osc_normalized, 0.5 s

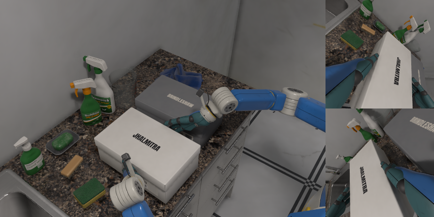R 603 42 1077, 5 97 -22, 67 -20 -72, 34, tips 57 103 73, 28 147 89, 5 157 93. L 609 165 1075, -7 -97 -22, -68 -12 72, 28, tips 56 -104 74, 28 -142 97, 3 -152 104. Base. Camera 166 702 1972, 43 -59 -69, -81 -59 0

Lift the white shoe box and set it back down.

[-0.003, 0.000, -0.010, 0.000, 0.000, 0.000, 0.61, -0.027, 0.013, 0.006, 0.001, -0.006, 0.021, -0.007, -0.008, 0.027, 0.002, 0.002, -0.012, 0.000, 0.000, 0.000, 0.49, 0.000, 0.000, 0.000, -0.005, 0.006, 0.008, 0.008, -0.005, -0.014, 0.000, 0.000, 0.000]
